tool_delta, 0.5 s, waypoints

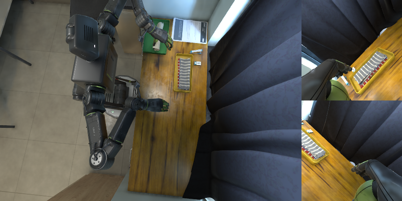R 39 917 158, 14 99 1, 99 -14 7, 96, tips 15 -11 123, 21 102 125, 4 105 125, -13 106 122, -28 102 103. L 73 911 551, 14 99 -3, -94 15 32, 96, tips 15 11 123, 21 -103 125, 4 -105 126, -13 -106 122, -28 -103 103. Base. Camera 1922, 0 98 20, 100 0 0

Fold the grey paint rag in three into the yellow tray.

R491494493501499500500t499498499i500504499m500501500r500502500l500502498 L503505493500500500500t500502499i500497499m500499500r500499500l500498499 B500500500
